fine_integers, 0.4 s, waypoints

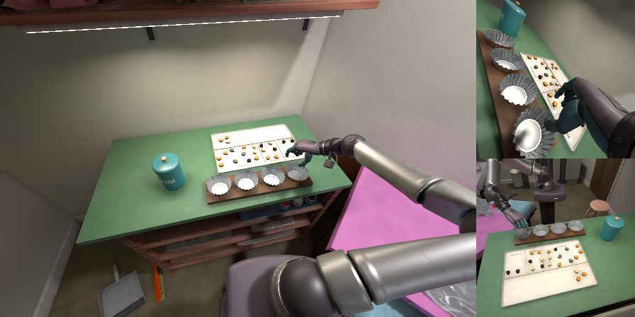R 528 -120 110, 17 21 -96, 62 74 27, 34, tips 15 12 125, 16 79 125, 6 43 74, -10 40 66, -21 39 60. Base. Camera 20 148 692, 67 -3 -74, -5 -100 0
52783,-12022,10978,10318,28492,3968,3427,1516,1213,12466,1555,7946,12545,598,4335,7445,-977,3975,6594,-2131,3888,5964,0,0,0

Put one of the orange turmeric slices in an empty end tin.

61126,-413,8397,13064,28370,616,1902,1515,2172,12460,1468,7144,12539,574,4311,7430,-980,3975,6595,-2064,3899,5919,4,2,0
